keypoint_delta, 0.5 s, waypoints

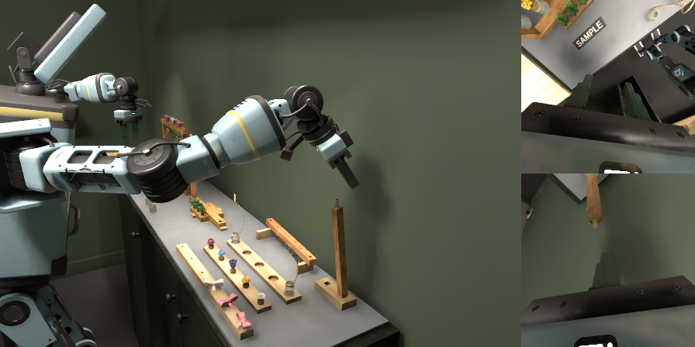R 200 284 812, 57 82 6, -9 -1 100, 0. L -514 368 1542, -1 100 -2, -35 -2 -94, 51. Base. Camera 602, 0 31 95, 100 -1 0

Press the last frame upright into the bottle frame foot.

R482506496510496471506495529 L500500500500499500500499500 B500500500
